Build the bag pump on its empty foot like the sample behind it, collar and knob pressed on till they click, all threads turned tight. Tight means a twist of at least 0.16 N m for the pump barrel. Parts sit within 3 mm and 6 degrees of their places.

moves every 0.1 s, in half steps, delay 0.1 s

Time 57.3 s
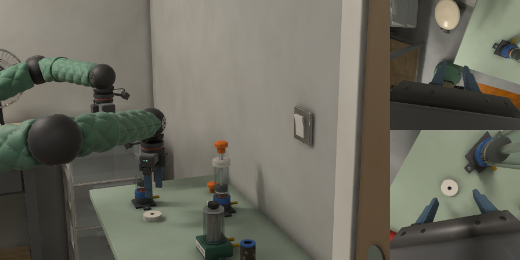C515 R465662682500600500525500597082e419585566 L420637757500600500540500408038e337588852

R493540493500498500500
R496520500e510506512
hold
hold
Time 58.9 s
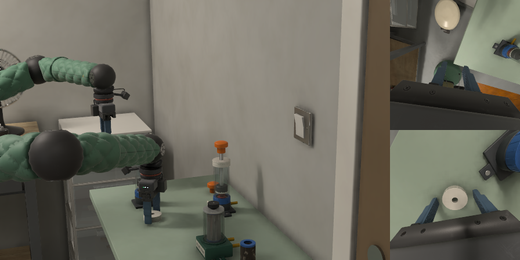C515 R464679679500600500521500598082e420592565 L420637757500600500540500408038e337588852

R496496500500500500460
R496494500499500498490
R498494501499500498490
R498496501500500500490
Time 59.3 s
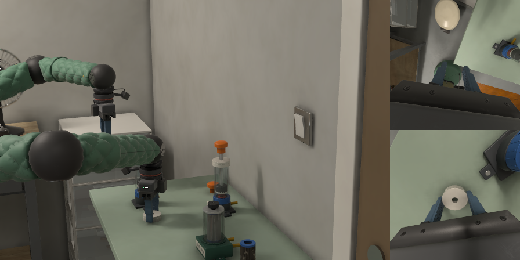C515 R464679679500600500521500598054e420592565 L420637757500600500540500408038e337588852

hold
hold
hold
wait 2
R498480501
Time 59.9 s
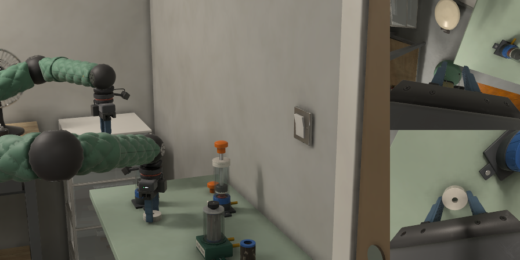C515 R464679679500600500521500598054e420592565 L420637757500600500540500408038e337588852

R498460501500496500500e503486512
R497434502500486500500e498474508
R496414505500476500500
R494400509500468500500
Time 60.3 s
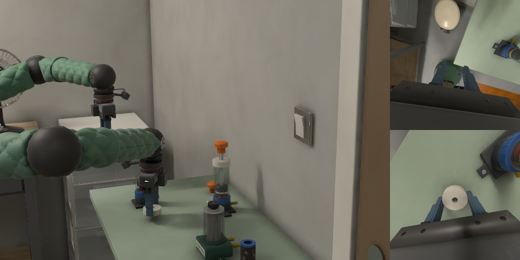C515 R464672679500600500517500599054e418589564 L420637757500600500540500408038e337588852

R494390513500462500500
R491390520500462500500e502464522
R489390528500462500500
R487394539499462498500
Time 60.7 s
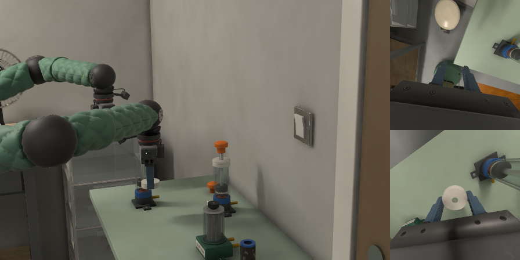C515 R463653681500600500495500600054e417583565 L420637757500600500540500408038e337588852

R485398547497460499500
R479406561498460501500e520458561
R475418570500462500500e521458567
R474434578500464500500e525466574
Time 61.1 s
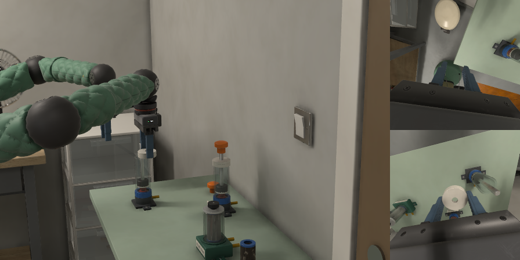C515 R460630692500600499464500593054e418574572 L420637757500600500540500408038e337589852

R471452582500466500500e527476577
R477482569500472500500e526490567
R482506554502478499500e523502552
R489526528500486500500e520514532
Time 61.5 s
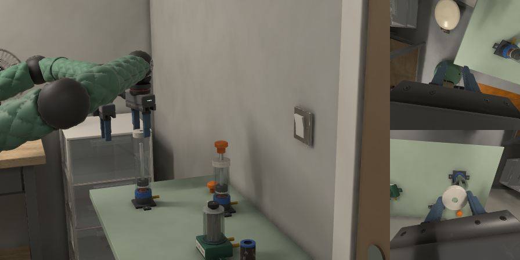C515 R456620707500600499442501582054e422567585 L420637757500600500540500408038e337588852

R494532509500492500500e516520518
R496520500e509514511
hold
hold
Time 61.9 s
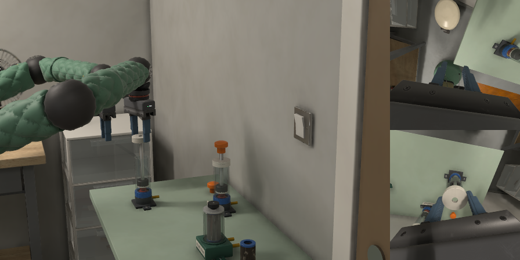C515 R454626711500600500437500577054e424569588 L420637757500600500540500408038e337588852

hold
R498508501
R500520500
R500524500
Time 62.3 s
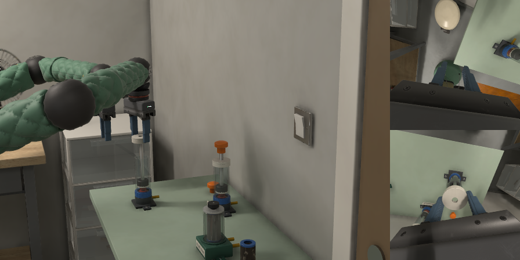C515 R454626711500600500437500577054e424569588 L420637757500600500540500408038e337588852

R497520499
hold
R497500502
R497496502
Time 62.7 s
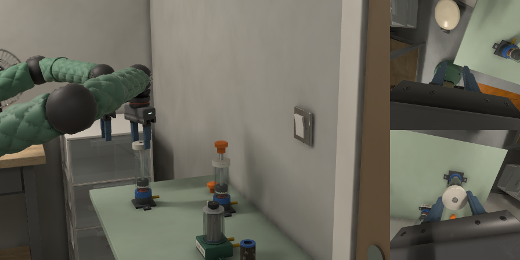C515 R455632711500600500437500577054e425571588 L420637757500600500540500408038e337588852

hold
R497498499
R498512501
R497528502
R497536502
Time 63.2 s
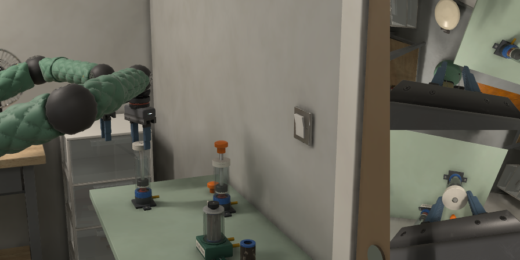C515 R455633711500600500437500577054e425572588 L420637757500600500540500408038e337588852

R496534500
R496530500e511516510
R496526500e509512511
R498522501e509512511
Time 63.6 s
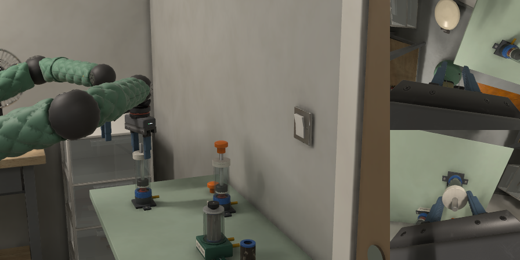C515 R454640711500600500437500577054e426575588 L420637757500600500540500408038e337588852

R497524499500500500500e510516512
R497524499
R497526499
hold
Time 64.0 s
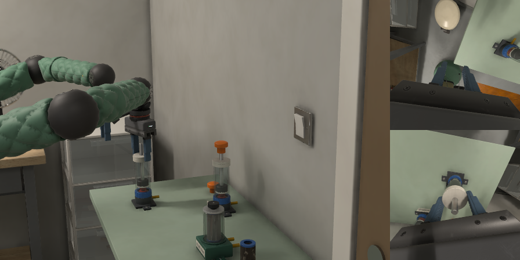C515 R455642711501600500437500578054e426575588 L419637757500600500540500408038e337588852

hold
R497510499
R497496499
R497494499
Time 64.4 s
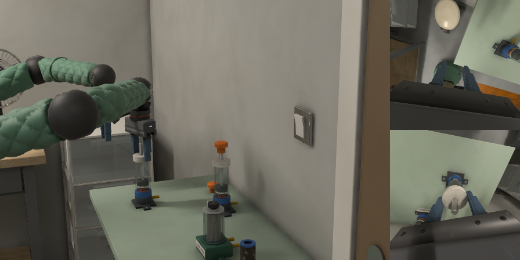C515 R455642711500600500437500578054e426575588 L420637757500600500540500408038e337589852

hold
R496492500
hold
R497492499500500500518
hold
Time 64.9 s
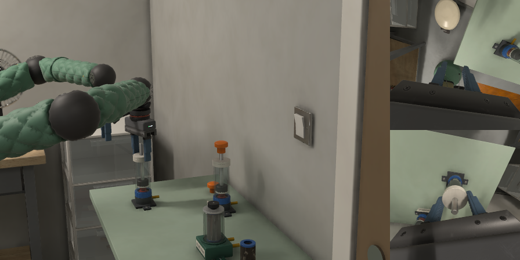C515 R455642711500600500437500578054e426575588 L420637757500600500540500408038e337588852

hold
hold
R497496502
R497478502
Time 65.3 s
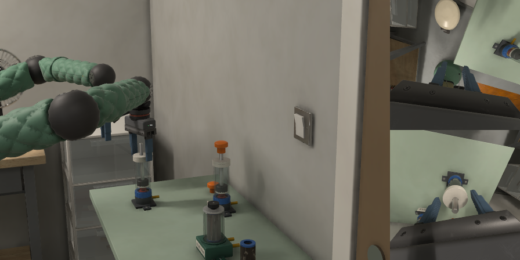C515 R455641711500600500437500578072e426575587 L420637757500600500540500408038e337588852

R497456502
R497438502e497478514
R499432503500496500497
R514446508500488500500
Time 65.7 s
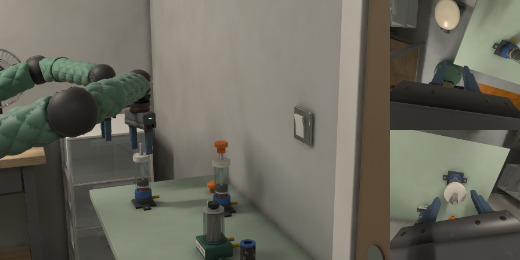C515 R455634711500600500437500578072e425572588 L420637757500600500540500408038e337588852

R536470515500480500500
R559498526498472501500
R575516533498466501500
R580528537500462500500e532526565
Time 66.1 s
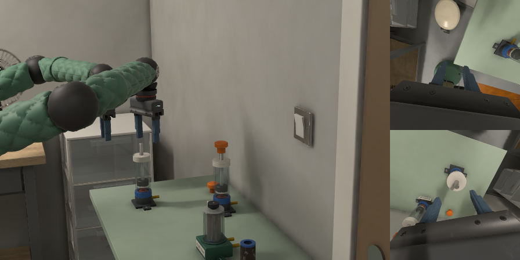C515 R462627714500600500427500568069e426571592 L420637757500600500540500408038e337588852

R580532537501460497500e530528566
R577536536501460497500e530532571
R576538535501460497500
R575540533502460499500
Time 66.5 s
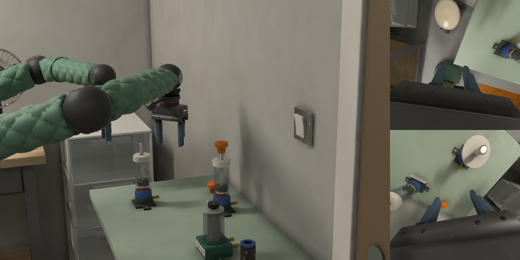C515 R479634721499600500411500545069e432576604 L420637757500600500540500408038e337588852

R575546533500460500500
R572548532499462498500
R572552532501460497500
R566556529501460497500
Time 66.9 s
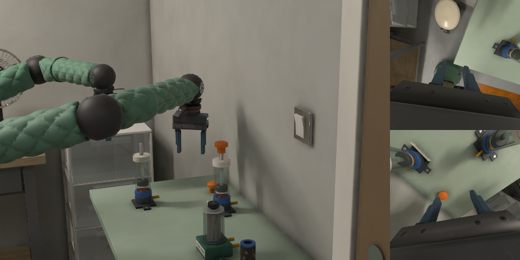C515 R496644728499600499402499518069e437584616 L420637757500600500540500408038e337588852

R560560528501462497500e519552575
R550566523502464499500e515548569
R538570516500464500500e512550561
R520562509499476498500e511552543
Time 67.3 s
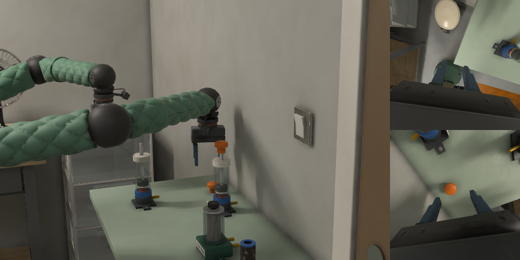C515 R509657734499600500401499490069e440592627 L420637757500600500540500408038e337588852

R505544504501488497500e508540528
R499522498
hold
R497496499500500500500
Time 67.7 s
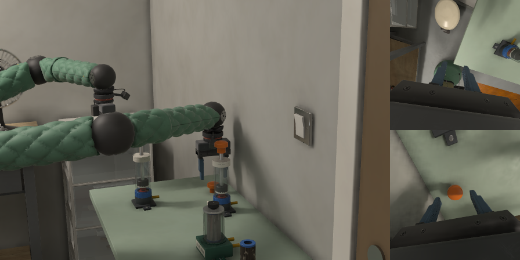C515 R512668735500600500402500478069e441597630 L420637757500600500540500408038e337588852

hold
R497500502
R497516502
R497530499
